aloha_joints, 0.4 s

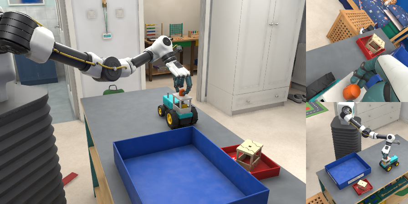R joints 56 19 44 -27 -101 90, 548 -519 177, 0 0 -100, -34 -94 0, 30, tips 15 24 124, 24 69 126, 6 68 125, -10 42 57, -22 41 51. Torso joints 341. Base. Camera -516 -861 561, 85 39 -37, 41 -91 -2
[0.979, 0.329, 0.764, -0.464, -1.760, 1.563, 0.31, 0.015, 0.024, 0.124, 0.024, 0.069, 0.126, 0.006, 0.068, 0.125, -0.010, 0.042, 0.057, -0.022, 0.041, 0.051, 0.341, 0.000, 0.000, 0.000]

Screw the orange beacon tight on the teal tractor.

[0.686, 0.443, 1.274, -0.184, -1.595, 0.955, 0.35, 0.015, 0.023, 0.124, 0.023, 0.071, 0.126, 0.007, 0.071, 0.125, -0.010, 0.040, 0.062, -0.021, 0.039, 0.058, 0.341, 0.000, 0.000, 0.000]
